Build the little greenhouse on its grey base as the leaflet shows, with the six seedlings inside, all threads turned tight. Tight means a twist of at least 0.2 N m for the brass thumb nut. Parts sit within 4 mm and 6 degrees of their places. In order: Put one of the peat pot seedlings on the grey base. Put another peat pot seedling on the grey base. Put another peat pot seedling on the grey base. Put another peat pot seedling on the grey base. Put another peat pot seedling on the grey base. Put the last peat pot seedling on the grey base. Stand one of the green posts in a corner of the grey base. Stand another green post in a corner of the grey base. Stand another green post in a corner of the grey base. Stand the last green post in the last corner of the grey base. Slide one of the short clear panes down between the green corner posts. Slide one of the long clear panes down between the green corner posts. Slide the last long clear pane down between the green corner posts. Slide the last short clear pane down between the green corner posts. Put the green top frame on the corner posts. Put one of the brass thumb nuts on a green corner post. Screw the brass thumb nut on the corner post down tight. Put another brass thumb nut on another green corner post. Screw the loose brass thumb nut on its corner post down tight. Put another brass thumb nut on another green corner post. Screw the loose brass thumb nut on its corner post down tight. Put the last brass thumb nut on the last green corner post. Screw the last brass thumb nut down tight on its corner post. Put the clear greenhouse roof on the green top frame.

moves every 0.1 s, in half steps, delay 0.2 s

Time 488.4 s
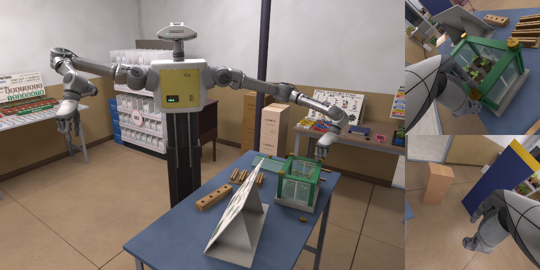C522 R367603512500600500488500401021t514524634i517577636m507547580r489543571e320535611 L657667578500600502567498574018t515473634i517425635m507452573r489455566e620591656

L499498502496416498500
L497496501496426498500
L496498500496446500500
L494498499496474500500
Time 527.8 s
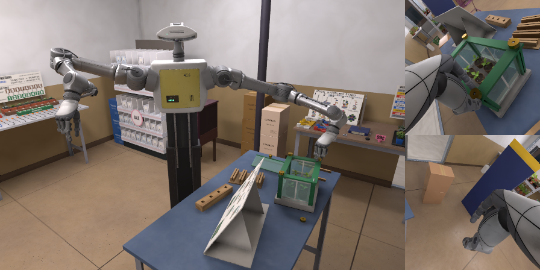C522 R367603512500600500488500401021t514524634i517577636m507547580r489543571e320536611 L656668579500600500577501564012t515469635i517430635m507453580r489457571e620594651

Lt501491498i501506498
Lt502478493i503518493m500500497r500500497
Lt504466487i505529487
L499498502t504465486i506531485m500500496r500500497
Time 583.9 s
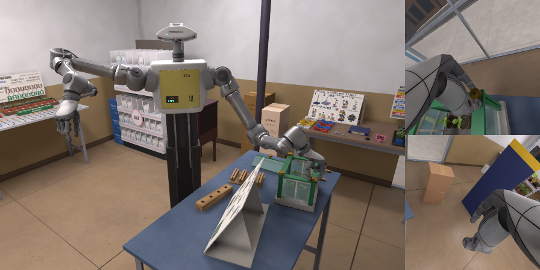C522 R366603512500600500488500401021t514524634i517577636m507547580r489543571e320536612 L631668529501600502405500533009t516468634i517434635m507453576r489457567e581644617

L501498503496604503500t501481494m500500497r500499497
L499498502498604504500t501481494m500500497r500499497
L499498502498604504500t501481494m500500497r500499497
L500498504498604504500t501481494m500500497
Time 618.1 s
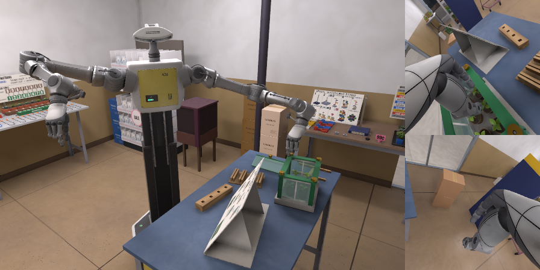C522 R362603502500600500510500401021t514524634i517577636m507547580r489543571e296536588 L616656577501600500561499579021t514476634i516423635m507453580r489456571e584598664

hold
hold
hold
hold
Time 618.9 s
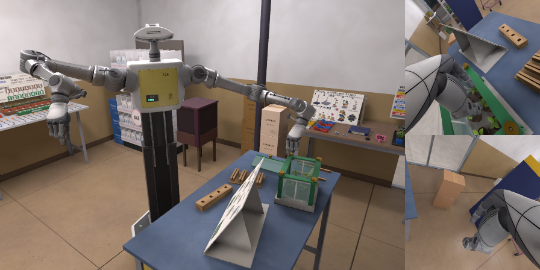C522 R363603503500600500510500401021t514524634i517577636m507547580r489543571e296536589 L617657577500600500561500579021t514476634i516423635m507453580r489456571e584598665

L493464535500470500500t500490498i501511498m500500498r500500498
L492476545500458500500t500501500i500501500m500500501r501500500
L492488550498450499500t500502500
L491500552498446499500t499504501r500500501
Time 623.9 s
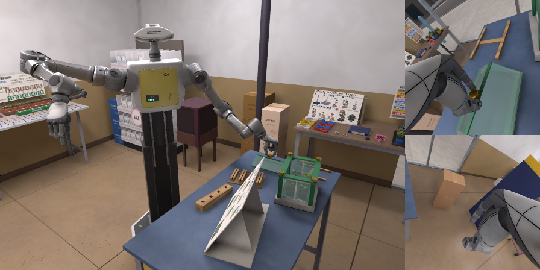C522 R363603503500600500510500401021t514524634i517577636m507547580r489543571e296536589 L607693642500600500401500484009t515468634i517433636m507453581r489456571e535637714

Lt501488496i502513495m500500497r500500497
Lt502480493i504521491m500500496
Lt502478493i504521492r500500497
Lt502479493m500500497r500500497
Lt502479493m500500497r500500497
Lt502479493i502521492m500500497r500500497
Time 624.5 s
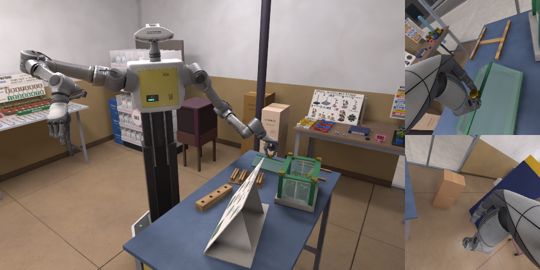C522 R363603503500600500510500401021t514524634i517577636m507547580r489543571e296536589 L607693642500600500401500484006t516467634i519435635m507453576r489456568e535637714

Lt502479493m500500497r500499497
Lt502479493m500500497r500499497
L499494502t502479493m500500497r500499497
L499472502t502479493m500500497r500499497e511488506
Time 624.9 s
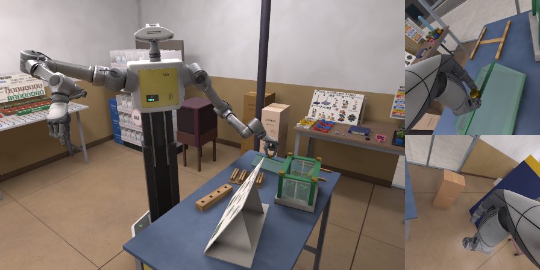C522 R363603503500600500510500401021t514524634i517577636m507547580r489543571e296536589 L607693642500600500401500484006t516467634i520435635m507453573r489456564e535638714

L500442500t503479493m500500497e519480510
L500408500500502500500e528474512
L497384496500504500500t503479493m500499498r500499499e535468511
L496372487502510501500e546460506
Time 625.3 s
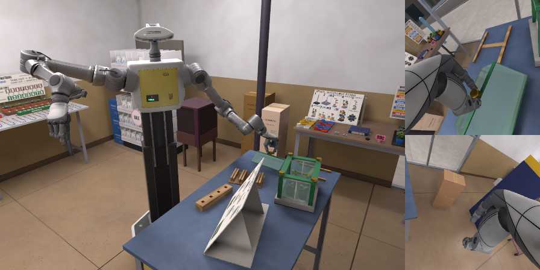C522 R363603503500600500510500401021t514524634i517577636m507547580r489543571e296536589 L607682642500600499401500485006t516467634i520435635m507453569r489455561e538634716

L492372471502518501500e555456499
L493378449500532500500e563454488
L494390429499542502500e568452477
L498406413501550503500
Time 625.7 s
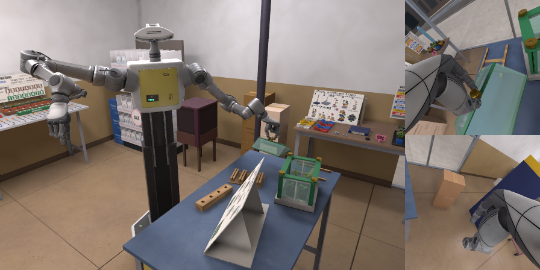C522 R363603503500600500510500401021t514524634i517577636m507547580r489543571e296536589 L606653633501600500400501503007t516467634i520435635m507452568r489454560e549625716

L504426403502556501500
L510444395500560500500
L518456392497560501500
L527466388497558501500
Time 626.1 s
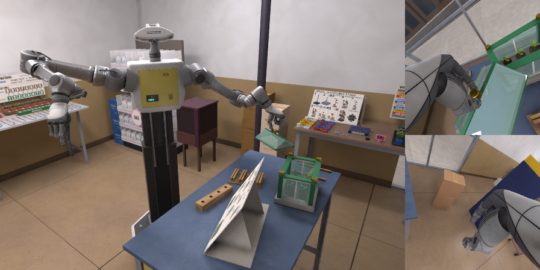C522 R363603502500600500510500401021t514524634i517577636m507547580r489543571e296536589 L607639612500600501410499543007t516467634i520435635m507452568r489454560e564615707

L534472383497558501500
L542478380497558501500
L549484381496556500500t505479493m500499500
L550494386496552500500t506479493
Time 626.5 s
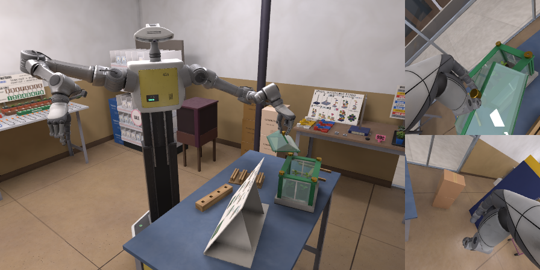C522 R363603503500600500510500401021t514524634i517577636m507547580r489543571e296536589 L615635586499600502436498577007t516467634i520435635m507452568r489454560e576606690

L550506395496546500500t506479493
L544520415495536497500t506479493
L534532439495526497500t506479493
L519540467496516498500t506479493
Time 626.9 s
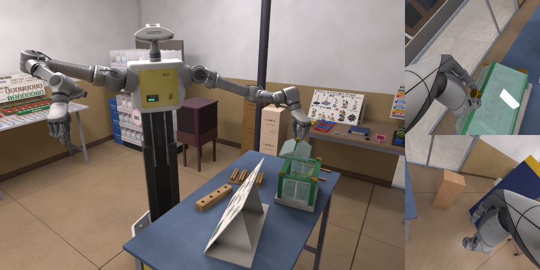C522 R364603502500600500510500401021t514524634i517577636m507547580r489543571e296536589 L625638565499600502463498593007t516467634i520435635m507451568r489454560e582602670

L506542488t507479493
L501524498t507479493
L497508501498500499500t507479493
Lt507479493
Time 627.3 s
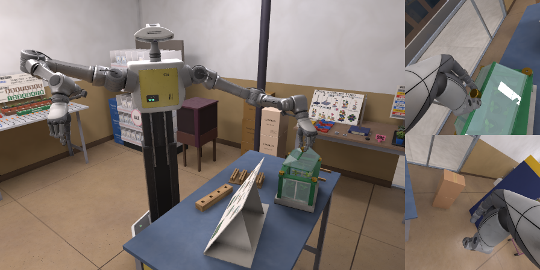C522 R363603503500600500510500401021t514524634i517577636m507547580r489543571e296536589 L627646562500600501468499595007t516467634i520435635m507451568r489454560e581605664

Lt507479493
L499496502t508479493
Lt508479493
L498494504t508479493
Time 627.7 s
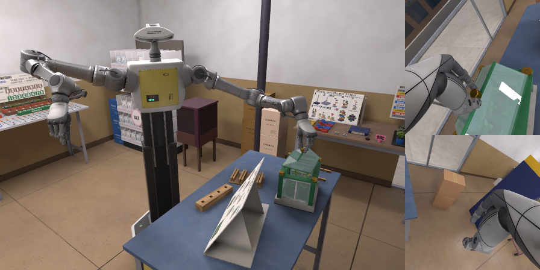C522 R363603502500600500510500401021t514524634i517577636m507547580r489543571e296536589 L627646562500600500468499595007t516467634i520435635m507451568r489454560e581605664

L498492504t508479493
Lt508479493
Lt508479493
Lt509479493
Lt509478493i501520492
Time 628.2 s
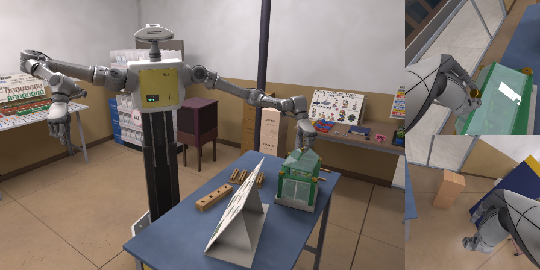C522 R363603503500600500510500401021t514524634i517577636m507547580r489543571e296536589 L627645562500600500468500595007t516467634i520435635m507451568r489454560e581605664

L499500502498496499500t509478493
L498506504496490498500t509479493
L497510505497488496500t509479493
L497512505497488496500t509479493
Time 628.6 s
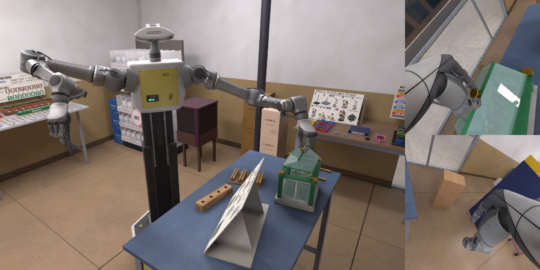C522 R363603502500600500510500401021t514524634i517577636m507547580r489543571e296536589 L627646562500600500466500594007t516466634i519435635m507451568r489454560e581606665

L498510504498490499500t509479493
Lt509479493i502520492
Lt510479493
Lt509479492
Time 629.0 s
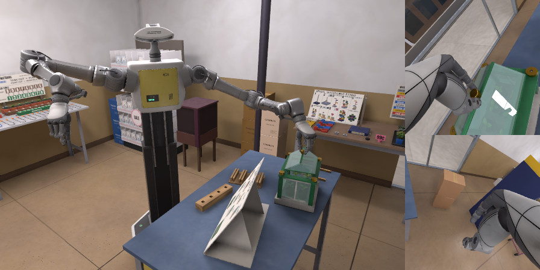C522 R363603503500600500510500401021t514524634i517577636m507547580r489543571e296536589 L627649562501600498458502591007t516466634i518435635m507451568r489454560e579609666

Lt510479492
L498496504501504498500t510479492
L496498503501508498500t509479493
L496498503500508500500t509479493
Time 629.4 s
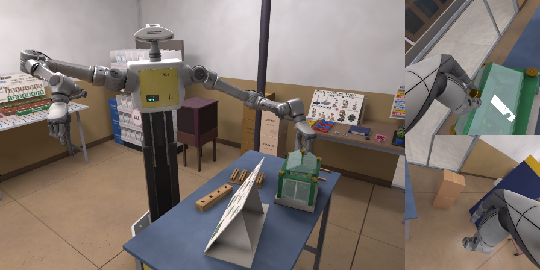C522 R363603503500600500510500401021t514524634i517577636m507547580r489543571e296536589 L627649562502600499459502591007t516466633i517435635m507451568r489454560e580608666

L498496504500506500500t509479493
Lt509479493
Lt509479493
Lt509479493
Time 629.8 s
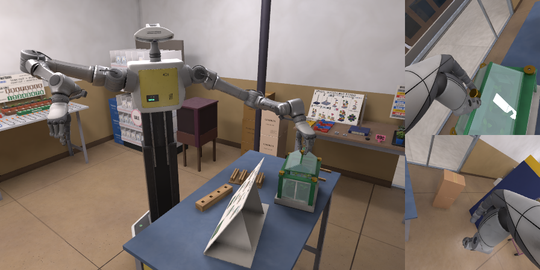C522 R363603503500600500510500401021t514524634i517577636m507547580r489543571e296536589 L627649562502600499463502593007t516466633i517435635m507451568r489454560e580608666

Lt509479493
L497498501t509479493
L496498500t509479493
Lt509479493
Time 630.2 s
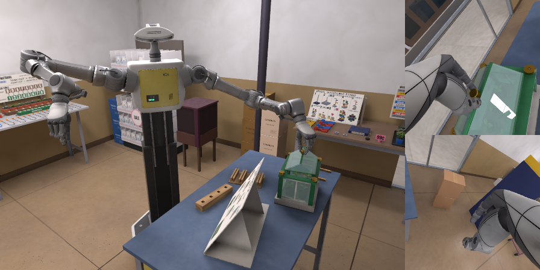C522 R363603503500600500510500401021t514524634i517577636m507547580r489543571e296536589 L627649562502600499463502593007t516466633i517435635m507451568r489454560e580608666

Lt509479493
Lt509479493
Lt509479493
Lt509479493
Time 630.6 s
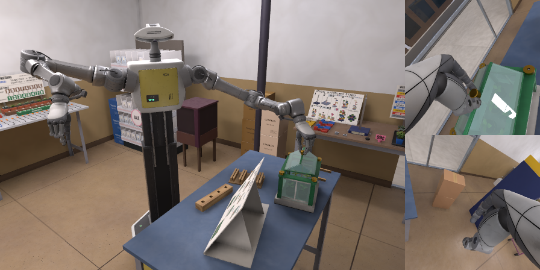C522 R363603503500600500510500401021t514524634i517577636m507547580r489543571e296536589 L627649562502600499463502593007t516466633i517435635m507451568r489454560e580608666

L500496504499504502500t509479493
L500496504496508503500t509479493
L498494504497506501500t509479493
Lt509479493
L499496502t509479493
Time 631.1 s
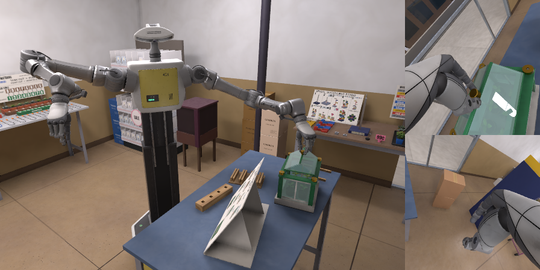C522 R363603503500600500510500401021t514524634i517577636m507547580r489543571e296536589 L627649562501600497467503594007t516466633i517435635m507451568r489454560e580607666

Lt509479493
L497498501t509479493
L497506501t509479493
L499516502t509479493
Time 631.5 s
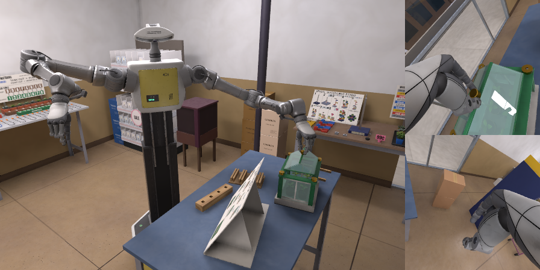C522 R363603503500600500510500401021t514524634i517577636m507547580r489543571e296536589 L627649562501600497467503594007t516466633i517435635m507451568r489454560e580607666

L499520502t509479493
L499518502t509479493
L498510504t509479493
Lt509479493
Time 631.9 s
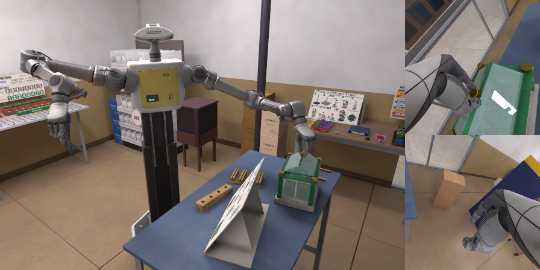C522 R363603503500600500510500401021t514524634i517577636m507547580r489543571e296536589 L627653562501600497467503594007t516466633i517435635m507451568r489454560e579609666

Lt509479493
Lt509479493
L499498502t507484495i502516494
Lt502495499i500505499
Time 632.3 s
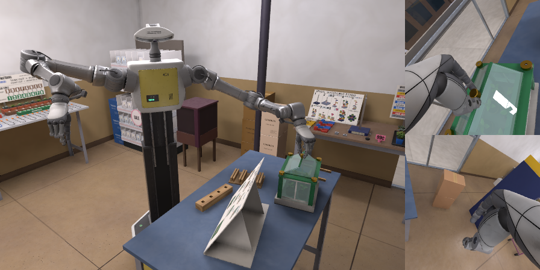C522 R363603503500600500510500401021t514524634i517577636m507547580r489543571e296536589 L627654562501600497467503594009t516467634i517434636m507451568r489454560e579609666

Lt500501500i500499500
hold
Lt500501500i500499500
hold
Lt500502500i500498500
Lt499507500i500492500m500501503r500501503
Lt498511500i500488499m500501504r500501506
Lt498512500i499487500m500501508r500501507
Lt498511500i499489500r500501506
